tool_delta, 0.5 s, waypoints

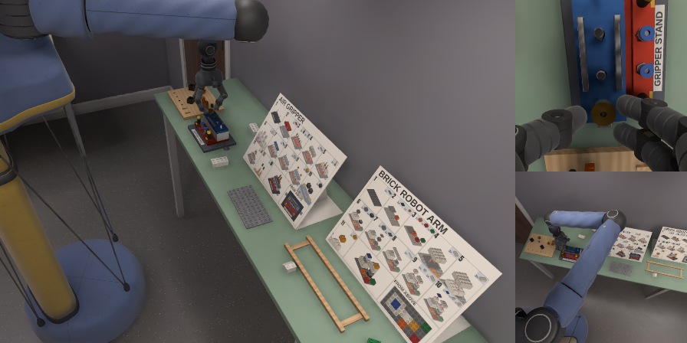R -168 896 1471, 0 100 0, -94 0 -34, 27, tips 0 -25 176, 15 24 178, -15 24 178. Base. Camera 1004, 2 65 76, 100 -4 0

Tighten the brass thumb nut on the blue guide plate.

R497502500500500390500t500500500i500500500m500500500 B500500500
